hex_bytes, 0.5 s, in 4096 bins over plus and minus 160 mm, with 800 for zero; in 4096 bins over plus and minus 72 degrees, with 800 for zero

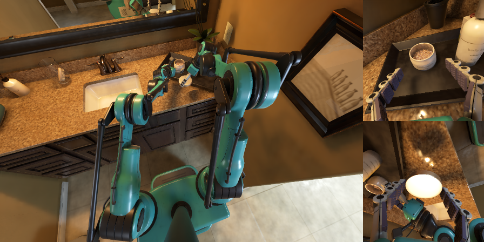R 26 638 634, -36 91 20, -49 0 -87, 85. L -42 703 818, 33 49 81, 93 0 -37, 101. Camera 1662, 0 88 47, 100 0 0

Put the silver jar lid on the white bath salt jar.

7FF8067FD8008008006587F780184980380A7FC21F
